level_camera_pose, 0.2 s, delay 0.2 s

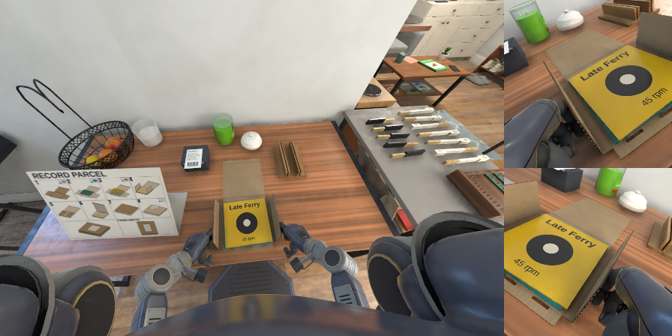R 113 688 134, -33 94 -8, -28 -2 96, 27, tips 17 18 107, 16 76 107, 6 43 74, -10 40 66, -22 39 59. L -144 687 109, 34 94 -2, -9 1 -100, 27, tips 17 -18 106, 16 -77 107, 6 -43 74, -10 -40 66, -22 -39 60. Base. Camera 711, 0 82 57, 100 0 0
R528672283467594492472498596027t500500500i500500500m500500500r500500500l500500500 L464672277534594498491501400027t500500500i500500500m500500500r500500500l500500500 B500500500

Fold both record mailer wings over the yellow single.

R527678283467594492472498596027i500501501r500500501 L465678278533594498491501400027t501500500i499500500r500500499
